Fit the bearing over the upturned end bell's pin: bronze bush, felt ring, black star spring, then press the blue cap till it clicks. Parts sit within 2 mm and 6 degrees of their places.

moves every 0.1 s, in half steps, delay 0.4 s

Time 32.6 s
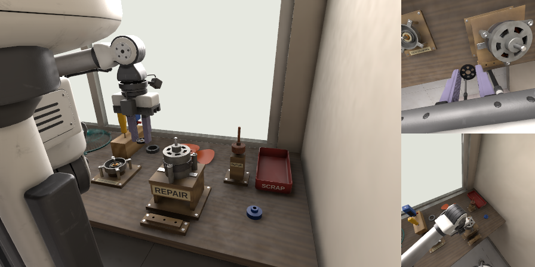C524 R449569392500600499595500470029e362530390

R426542571503500501500e473530465
R432550565
R444558552
R460560537
R480556522
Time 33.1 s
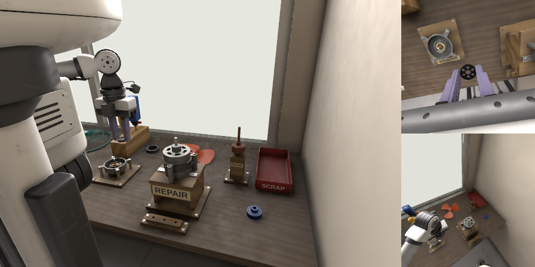C524 R429576411500600499595500470029e349534373

R493546509
R499534503
R500522500
R502510499
hold
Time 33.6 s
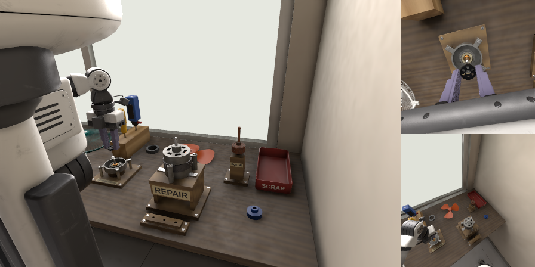C524 R416591423500600499595500470029e345544369

R500500500
hold
R500502500
R500506500
R500510500
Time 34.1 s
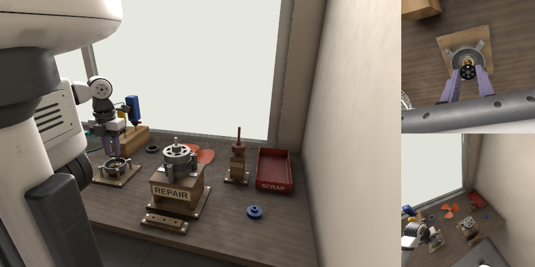C524 R416596423500600500595500470029e345547369

R498510501
R500510500
R500510500
R500510500
R500510500
R500510500
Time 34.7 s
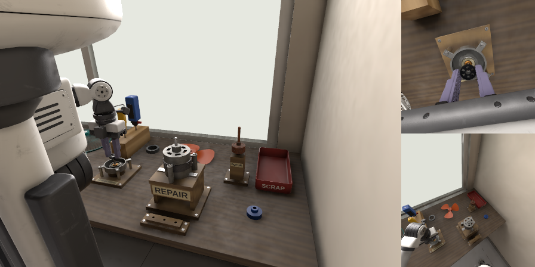C524 R416598423500600500595500470029e345548369

R500510500
R500510500
R500510500
R500510500
R500512500
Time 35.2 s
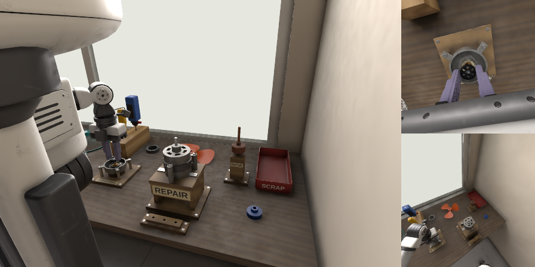C524 R416601423500600500595500470029e344549369

R500512500
R500510500
R500508500
R499506498
hold
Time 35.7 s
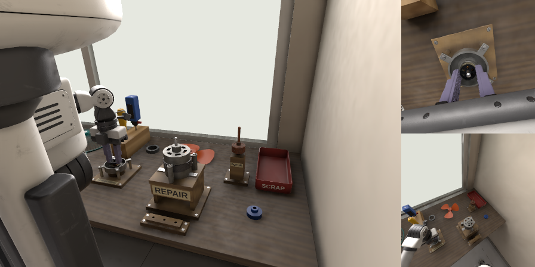C524 R416604423500600500595500470029e344551369

R500500500
hold
R500500500500500500510
R500500500500500500507
hold
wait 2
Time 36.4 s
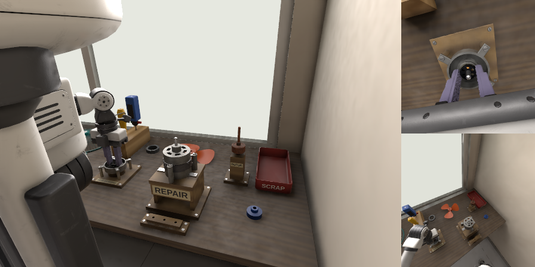C524 R416605423500600500595500470029e344552369

hold
hold
hold
hold
R500478500
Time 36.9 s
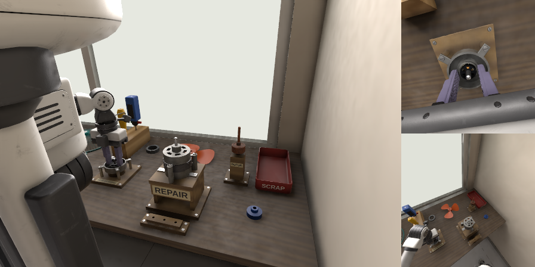C524 R416605423500600500595500470036e344552369

R502454499
R515434499
R532426495
R564434490
R591450487
R608466487
R612478488
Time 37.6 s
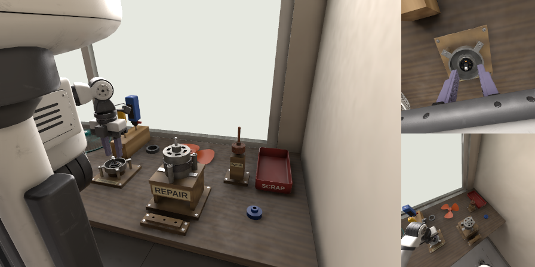C524 R418595423500600500595500470036e345547369

R614486487
R614492487e580466576
R614496487
R614500487
R613502483
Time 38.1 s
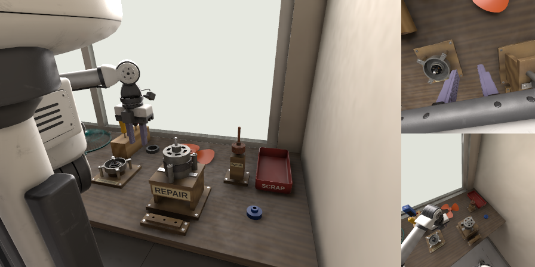C524 R443584419500600500595500470036e357536387

R612502479
R611504471
R608506464502500499500
R601508451
R597510438
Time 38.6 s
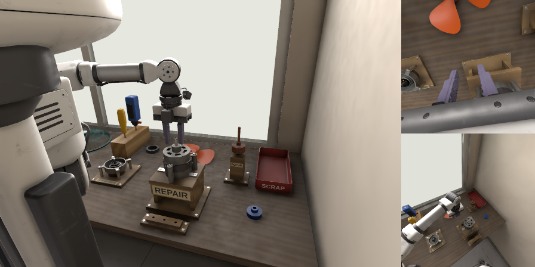C524 R473583416500600500595500470036e382529406

R589514428e599508522
R583516422e598524520
R575522418
R572528415
R567536415
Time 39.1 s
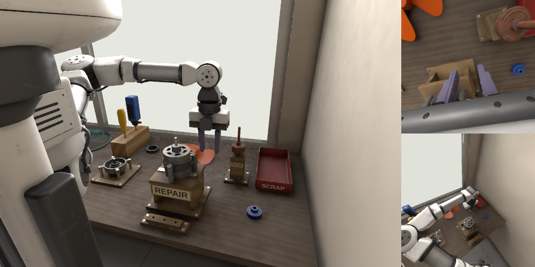C524 R501586403499600500595501470036e410526416

R562544418
R551552433
R537556449
R521554469
R510546486
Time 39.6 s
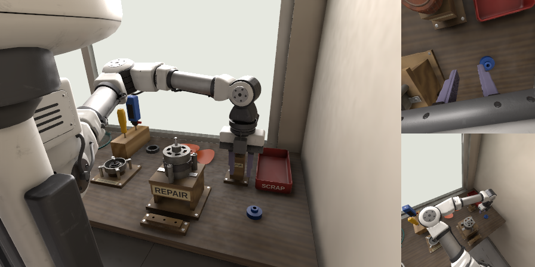C524 R521593381500600500595500470036e437529418

R503534497
R500522500
R500510500
R500504500
hold
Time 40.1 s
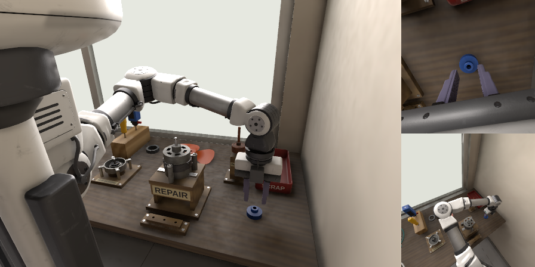C524 R528607371500600500595500470036e451535417

hold
R500510500
R499520498
R501522497
R502518499
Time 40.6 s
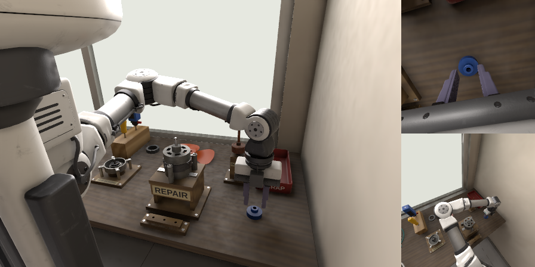C524 R528609371500600500595500470036e452536417

R500512500
R500506500500500500477
R500502500
R500502500
hold
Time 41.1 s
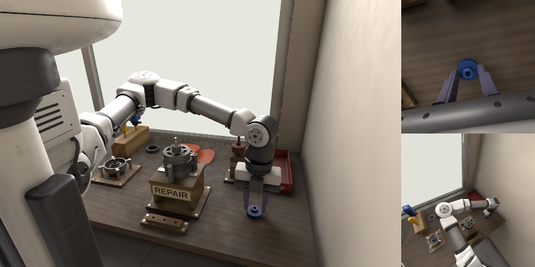C524 R528613371500600500595500470036e452538418

hold
hold
hold
R500500500500500500493
R500500500500500500504
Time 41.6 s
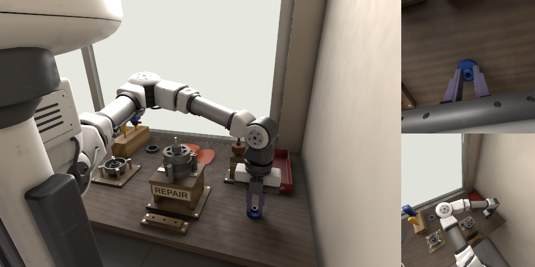C524 R528614371500600500595500470019e453539418

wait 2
R500480500
R497458503
R486440514
R476432528
R464430547
R452434562
R444442571
R441450574
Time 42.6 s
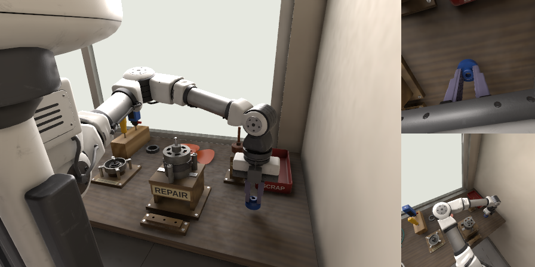C524 R526604373500600500595500470019e450535418

R440458576
R439464579
R434470577
R429474574
R423478570
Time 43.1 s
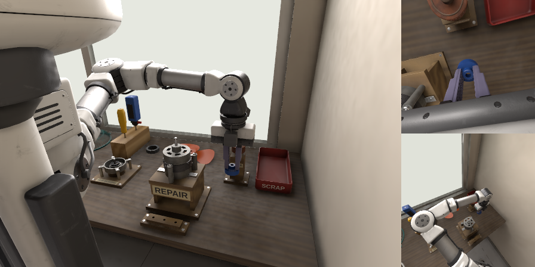C524 R512588390500600500595500470019e429529419

R416482562
R408486552
R403488543
R399488534
R397490526
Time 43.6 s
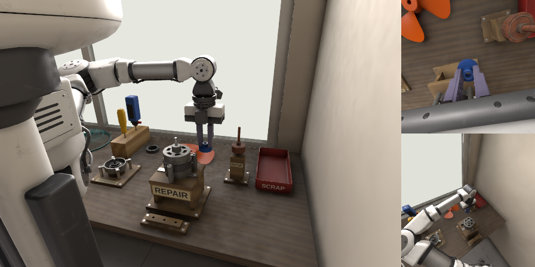C524 R493581410500600500595500470019e406529416

R397492520
R395494516
R394496512e416514437
R393498510e421488422
R393502508e426488416
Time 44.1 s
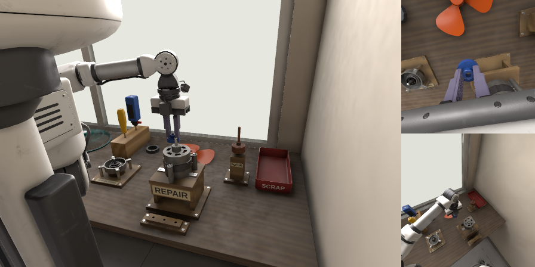C524 R466578419500600500595500470019e381533407

R395506508e431510420
R395516508e440530426
R400524506e447514421
R417536504e459498427
R437546503500500500500e472504446
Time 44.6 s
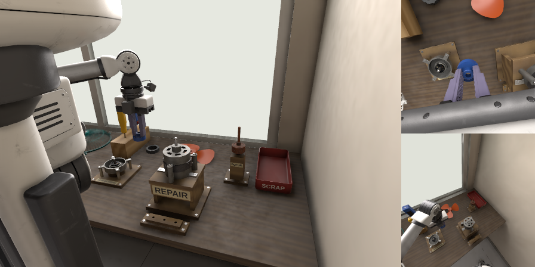C524 R438578422500600501595500470019e359534388

R465550502e482524473
R485544501e490526491
R497532499
R500520500
R500510500
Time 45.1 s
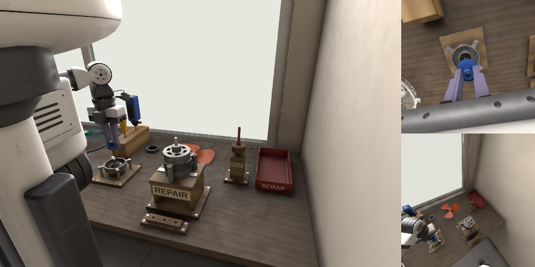C524 R416587423500600500595500470019e346538369

R500504500
hold
hold
hold
R500504500
